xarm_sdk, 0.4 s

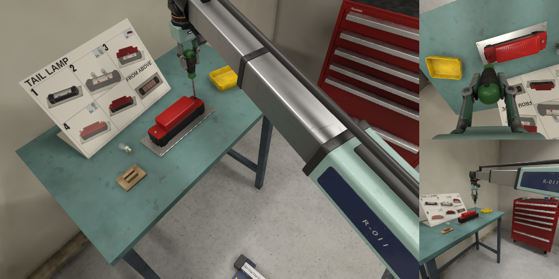R 859 -239 221, 0 0 -100, 22 98 0, 32. Base. Camera 298 238 733, 46 -43 -78, -74 -67 -7
arm.set_servo_cartesian([859.3, -238.6, 221.3, 180.0, 0.0, 167.4])
arm.set_gripper_position(287)
base.move(0.0, 0.0, 0.0)

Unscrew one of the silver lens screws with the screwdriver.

arm.set_servo_cartesian([860.1, -238.5, 219.4, 180.0, 0.1, 225.9])
arm.set_gripper_position(162)
base.move(-0.1, 0.0, 0.0)
